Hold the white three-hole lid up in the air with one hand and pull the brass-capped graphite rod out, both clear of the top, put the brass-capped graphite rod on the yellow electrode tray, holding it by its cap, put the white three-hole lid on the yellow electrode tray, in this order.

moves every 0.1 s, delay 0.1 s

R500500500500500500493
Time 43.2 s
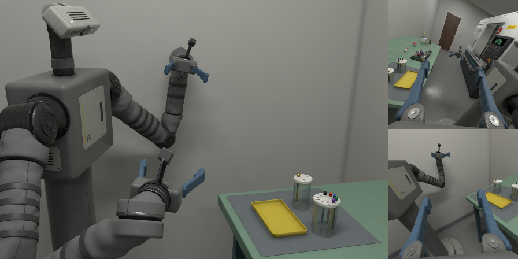C518 R487592460516507598598510483124e407633409 L493555582511507401403478488124e467631637

R504497505499499499500 L501496494501499501500
R509493512497498497478 L502491486504497502495
R518487523495496494500 L506483472508495503500
R525482533493494492480 L511477459512492505491e537455508
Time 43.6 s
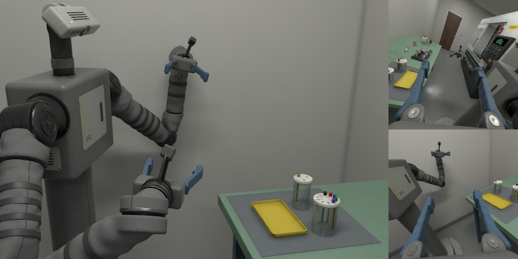C518 R488591462515508598598508484102e409633408 L493553580512509401404477486123e469630638

R532478540492493491500 L518475449515489506500e544442507
R537477545491492490482 L525478443517487506495e545434505
R541477547491493491500 L533486443517486506500e540434502
R543479549491493492481 L541497445517485505497e534439497
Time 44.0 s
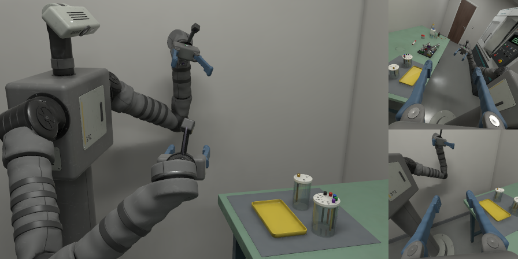C518 R498584475508516598600497492069e425628408 L500546564521527406408474472110e481614641

R545481549491495494500 L549509451516485504500e527451492
R547484548491496496480 L554519457515486503497e521464490
R550489547492498499500 L557528465514487502500e515478489
R552495545493500502485 L557536471513488501500
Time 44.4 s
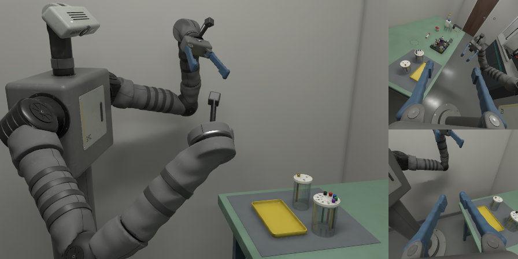C518 R512578491502525597600490500033e447619414 L515549548532545416414476454104e491596639

R551501540495502505500 L557541477511489500500
R547507533497504508496 L557545482510491499495
R539510524498505509500e524493524 L556548486509492499500
R530511516499506508500 L556550489508492499500
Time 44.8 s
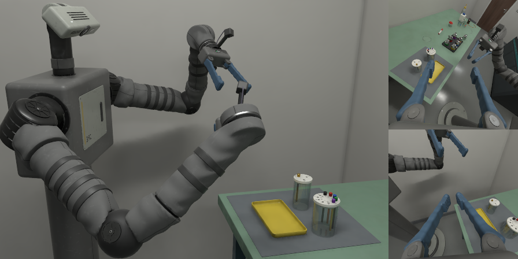C518 R527579503501530595600496500016e462611422 L533561541540555427420482443099e494593636

R519508510500505506500 L554552492507492498500e499519490
R511505505 L554553494507493498497e498521489
R505503502 L553554495506494498500
L552555497506494498500
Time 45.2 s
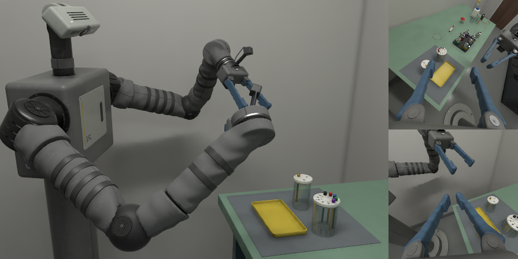C518 R533581507504531595600502495016e466611427 L550577539546560435425487435096e494597634

L551555499506494497500
L551556500505495497497
L550555501505495497500
L549556502505496497500
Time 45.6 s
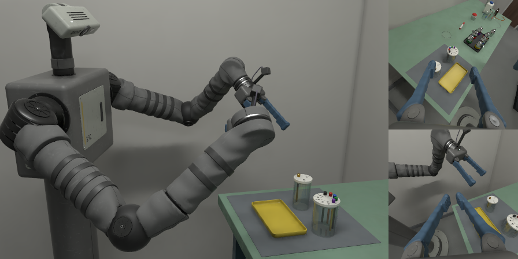C518 R533581507504531595600502495016e466611427 L567594539551563441428493431093e493603630

L544550502504496497500e498511492
L538544503503496498500
L531536503502497498500
L527532503502497498500
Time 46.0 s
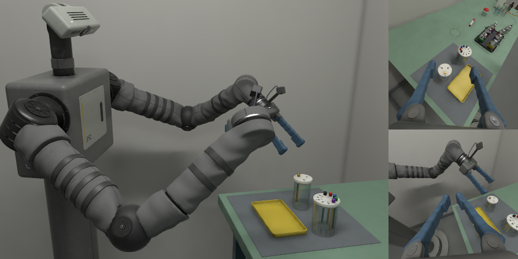C518 R533581507504531595600502495016e466611427 L580609540554564446431497428093e493607627

L520525502
L512516502
hold
hold
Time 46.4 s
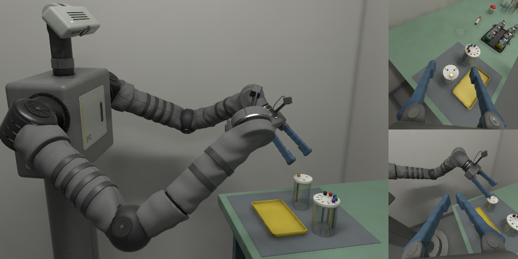C518 R533581507504531595600502495016e466611427 L586616541556564448432499427093e493610625

hold
hold
L502510498500500500497
L505522496500500500488
L507536494
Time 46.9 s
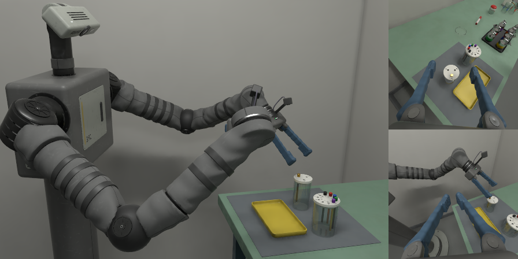C518 R533581507504531595600502495016e466611427 L587617541556564448432500426093e492610625

L508542493500501500481
L507539494
L506531496
L503520497
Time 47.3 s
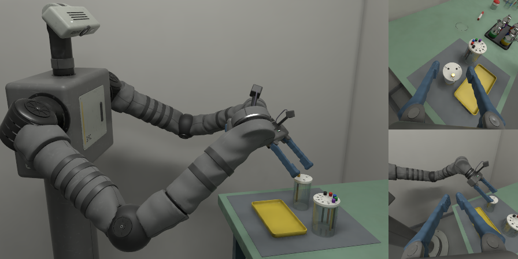C518 R533581507504531595600502495016e466611427 L589629539556564447432499427074e491615622

hold
hold
L500501500500500500474
hold
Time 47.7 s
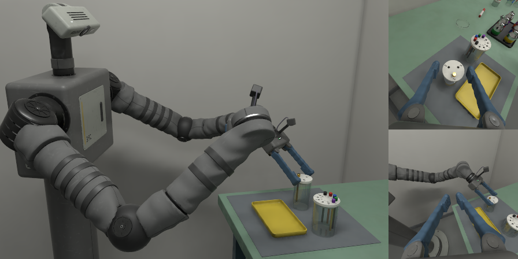C518 R533581507504531595600502495016e466611427 L590634538556564447432500427074e490617621

hold
hold
hold
hold
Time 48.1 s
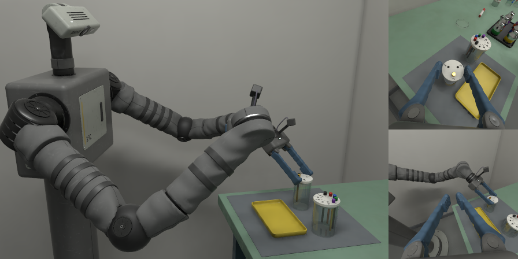C518 R533581507504531595600502495016e466611427 L590634538556564447432500427059e490617621

hold
hold
R511501504496499500500 L500488501
R523503509492498499500 L500474501
R540505517486497498500 L501454500e513479500
